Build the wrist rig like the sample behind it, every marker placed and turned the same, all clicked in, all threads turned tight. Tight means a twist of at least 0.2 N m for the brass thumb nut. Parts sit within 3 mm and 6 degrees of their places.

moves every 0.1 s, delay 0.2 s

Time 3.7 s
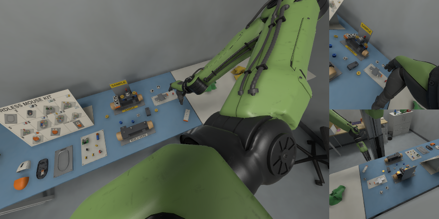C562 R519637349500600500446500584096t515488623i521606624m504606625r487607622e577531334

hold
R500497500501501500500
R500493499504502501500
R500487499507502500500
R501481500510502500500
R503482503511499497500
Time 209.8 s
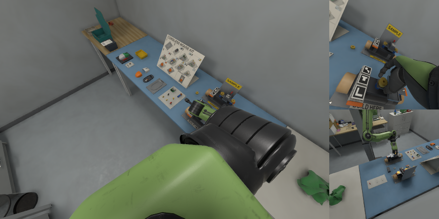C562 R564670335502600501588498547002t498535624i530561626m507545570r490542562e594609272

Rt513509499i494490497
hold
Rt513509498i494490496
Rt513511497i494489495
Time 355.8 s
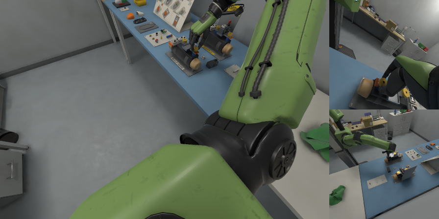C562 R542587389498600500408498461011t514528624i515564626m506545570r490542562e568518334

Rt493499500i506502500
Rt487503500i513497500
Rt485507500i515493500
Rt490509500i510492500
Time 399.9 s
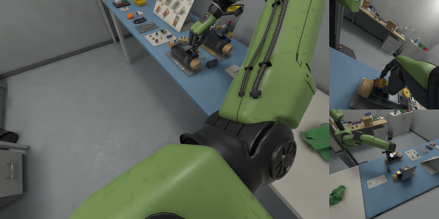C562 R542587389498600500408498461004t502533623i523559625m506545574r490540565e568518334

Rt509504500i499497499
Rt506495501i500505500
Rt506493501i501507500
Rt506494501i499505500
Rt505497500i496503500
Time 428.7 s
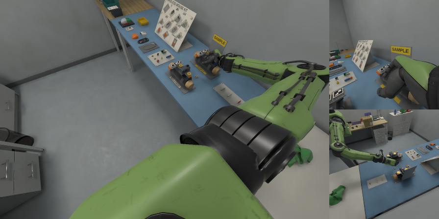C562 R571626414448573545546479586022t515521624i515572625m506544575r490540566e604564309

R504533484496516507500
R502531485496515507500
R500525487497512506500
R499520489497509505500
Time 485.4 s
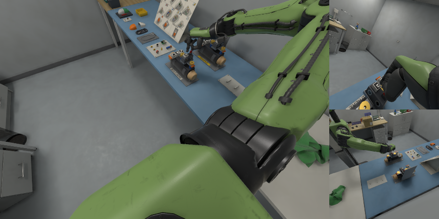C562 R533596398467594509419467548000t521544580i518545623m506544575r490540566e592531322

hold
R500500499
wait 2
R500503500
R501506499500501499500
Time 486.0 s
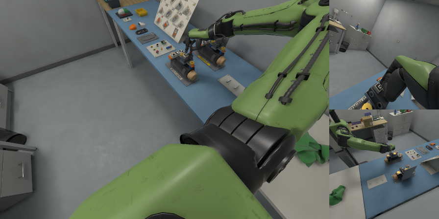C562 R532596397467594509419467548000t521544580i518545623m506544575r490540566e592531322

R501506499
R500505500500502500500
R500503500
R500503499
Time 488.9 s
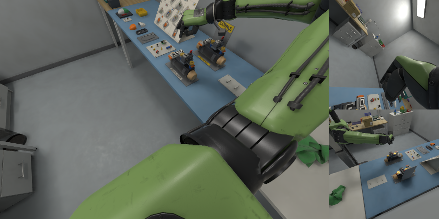C562 R522576398467584542406465496000t521544580i517548625m506544575r490540566e592523320

R489490498516492497500
R490491497515493497500e500499498
R492492497513494497500
R493493498511496498500
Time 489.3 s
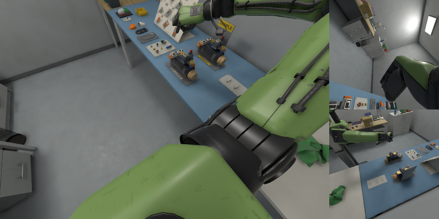C562 R517570398464574557407473477000t521544580i517548625m506544575r490540566e592521319

R495496498508497499500
R496496499505497499500
R498498499503498499500e499499500
hold
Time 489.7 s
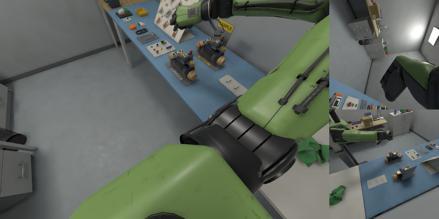C562 R514568397463566565407479468000t521544580i517548625m506544575r490540566e593522318

hold
hold
hold
hold
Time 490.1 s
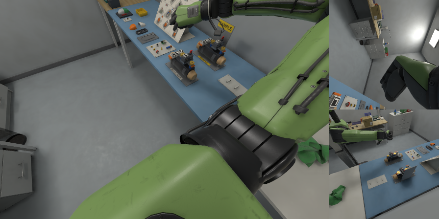C562 R514568397463565566408481467000t521544580i517548625m506544575r490540566e593521318

Rt500500502i500503501
Rt499498518i498517504
Rt497481538i498533504
Rt495458540i498543501
Rt496449523i500538496
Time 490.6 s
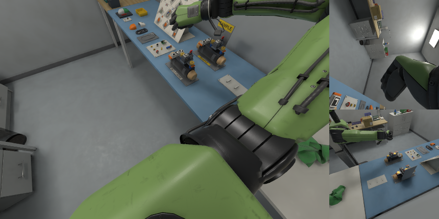C562 R514568397463565566408480467000t520541601i516565628m506544575r490540566e593521318

Rt498467506i500523496
Rt499483498i500514496
Rt499492498
hold
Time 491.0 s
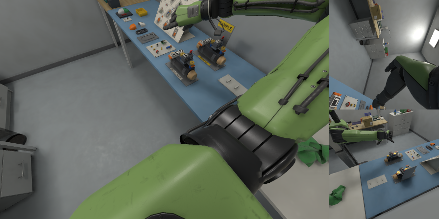C562 R514568397463565566408480467062t516494625i515599626m506544575r490540566e593521318

hold
hold
hold
hold
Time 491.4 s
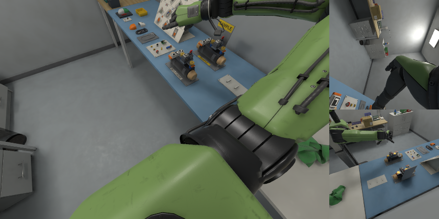C562 R514568397463565566408480467070t515488623i515602625m506544575r490540566e593521318

hold
hold
hold
hold
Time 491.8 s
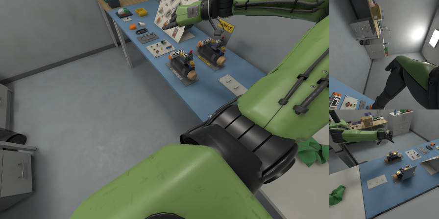C562 R514568397463565566408480467070t515487623i515602625m506544575r490540566e593521318

hold
hold
hold
hold
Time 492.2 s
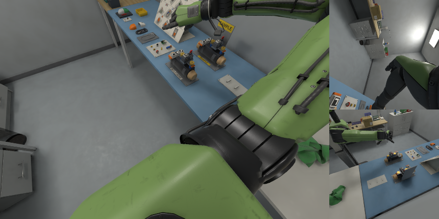C562 R514568397463565566408480467070t515487623i515602625m506544575r490540566e593521318

done
